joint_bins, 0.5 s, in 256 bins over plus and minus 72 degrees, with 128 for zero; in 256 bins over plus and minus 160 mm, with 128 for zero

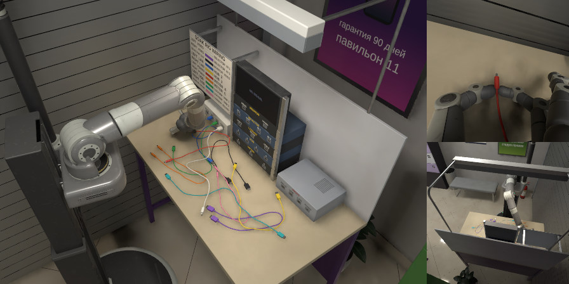R joints -13 81 28 81 46 26 -62, 511 509 10, -13 71 -70, 94 32 15, 3, tips 0 -16 158, 30 108 170, 0 11 160, -30 117 163. Torso joints 953. Camera 146 -994 1338, 25 68 -69, 94 -35 0

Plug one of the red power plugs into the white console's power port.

130 122 130 135 130 125 129 0 128 133 126 128 121 131 128 122 125 128 123 131 128
